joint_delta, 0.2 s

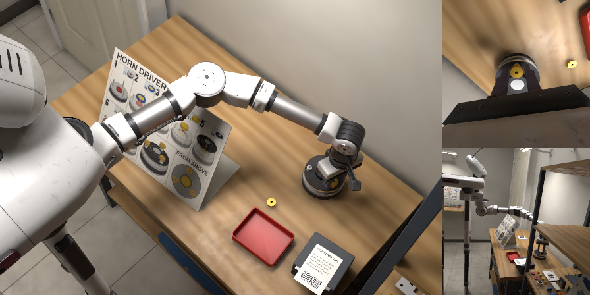R joints 5 95 104 67 80 79 38, 753 -383 895, 1 0 -100, -95 30 -1, 33. Torso joints 674. Base. Camera 62 -655 2195, 36 37 -85, 70 -72 -1

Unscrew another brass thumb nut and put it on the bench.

R501499498499504503564488
